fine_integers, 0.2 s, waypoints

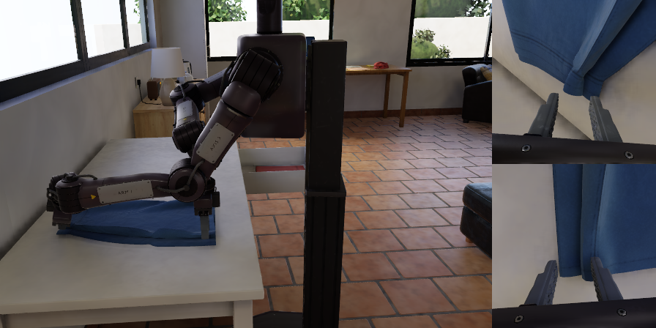R 228 157 214, 0 0 -100, 18 -98 0, 40. L 664 143 226, 45 -53 -72, -14 75 -64, 37. Base. Camera -30 1231 771, 12 -94 -31, -99 -12 -2
22810,15693,21393,31289,2788,-53,3955,66387,14305,22587,-4057,25694,-9013,3664,0,0,0

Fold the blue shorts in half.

22827,15794,21589,31327,2779,23,3955,66215,14792,22995,-4040,25711,-8922,3663,4,-21,-1
